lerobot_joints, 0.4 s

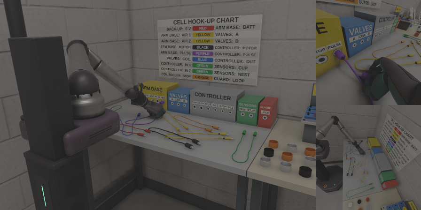R joints -52 72 -47 97 17 2 100, 632 71 -1, 44 19 -88, 39 -92 0, 5, tips 19 32 106, 19 61 108, 7 43 66, -9 40 59, -21 39 53. Torso joints 693. Base. Camera -542 -741 509, 79 54 -29, 56 -83 -4
{"j1.pos": -51.9, "j2.pos": 72.2, "j3.pos": -46.8, "j4.pos": 97.4, "j5.pos": 16.9, "j6.pos": 2.3, "j7.pos": 100.4, "grip.pos": 5, "thumb_x.pos": 18.6, "thumb_y.pos": 32.2, "thumb_z.pos": 105.8, "index_x.pos": 18.6, "index_y.pos": 61.0, "index_z.pos": 107.7, "middle_x.pos": 6.6, "middle_y.pos": 43.3, "middle_z.pos": 66.1, "ring_x.pos": -9.5, "ring_y.pos": 39.7, "ring_z.pos": 58.7, "little_x.pos": -20.9, "little_y.pos": 39.2, "little_z.pos": 53.1, "t1.pos": 693.1, "forward.pos": 0.0, "left.pos": 0.0, "turn_left.pos": 0.0}

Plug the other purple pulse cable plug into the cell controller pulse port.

{"j1.pos": -52.3, "j2.pos": 66.0, "j3.pos": -49.2, "j4.pos": 99.4, "j5.pos": 15.4, "j6.pos": 6.2, "j7.pos": 98.1, "grip.pos": 0, "thumb_x.pos": 19.5, "thumb_y.pos": 51.2, "thumb_z.pos": 95.9, "index_x.pos": 21.9, "index_y.pos": 41.9, "index_z.pos": 96.7, "middle_x.pos": 6.6, "middle_y.pos": 44.3, "middle_z.pos": 64.1, "ring_x.pos": -10.4, "ring_y.pos": 41.4, "ring_z.pos": 57.0, "little_x.pos": -21.1, "little_y.pos": 40.9, "little_z.pos": 51.6, "t1.pos": 693.1, "forward.pos": 0.0, "left.pos": 0.0, "turn_left.pos": 0.0}
